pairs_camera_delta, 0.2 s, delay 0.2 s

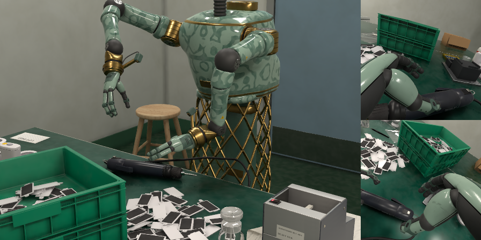R -182 -34 1613, 34 92 18, -46 33 -82, 63, tips 13 1 104, 18 77 105, 3 77 105. L -75 97 1568, -85 39 36, 31 -18 93, 58, tips 13 -4 104, 18 -75 106, 4 -74 105. Camera 617, -1 -96 -29

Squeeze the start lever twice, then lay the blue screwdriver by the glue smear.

R: position x=+0 y=+1 z=+0 thumb thumb_x=+0 thumb_y=+0 thumb_z=+0 index index_x=+0 index_y=+0 index_z=+0 middle middle_x=+0 middle_y=+0 middle_z=+0 | L: position x=+29 y=-39 z=-20 rotation rx=+0.0 ry=+0.1 rz=+0.2 grip=+1 thumb thumb_x=+0 thumb_y=+1 thumb_z=+0 index index_x=+0 index_y=+0 index_z=+0 middle middle_x=-1 middle_y=-1 middle_z=+0
